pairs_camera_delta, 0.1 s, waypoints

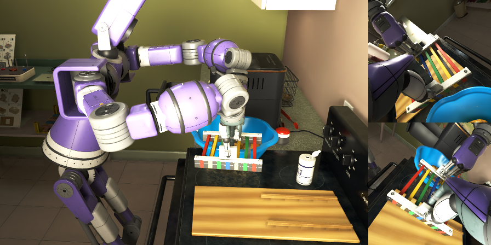R 126 82 993, 5 95 30, 18 -30 94, 1, tips 15 38 125, 23 54 127, 7 54 124, -10 43 56. L 157 14 1144, 9 86 50, 19 -51 84, 1, tips 15 -38 124, 23 -54 125, 6 -54 125, -10 -43 55. Base. Camera 693, 0 -91 -41

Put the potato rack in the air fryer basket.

R: position x=-2 y=-39 z=+28 rotation rx=-2.5 ry=+1.7 rz=+1.1 grip=-1 thumb thumb_x=+0 thumb_y=+19 thumb_z=-8 index index_x=-2 index_y=-12 index_z=-4 middle middle_x=-1 middle_y=-7 middle_z=-4 ring ring_x=+0 ring_y=-1 ring_z=+0 | L: position x=+4 y=-39 z=+27 rotation rx=+2.5 ry=+1.5 rz=+0.3 grip=-1 thumb thumb_x=+2 thumb_y=-19 thumb_z=-7 index index_x=-2 index_y=+10 index_z=-4 middle middle_x=+0 middle_y=+9 middle_z=-5 ring ring_x=+0 ring_y=+0 ring_z=+0 | base forward=+0 left=+0 turn_left=+0.0
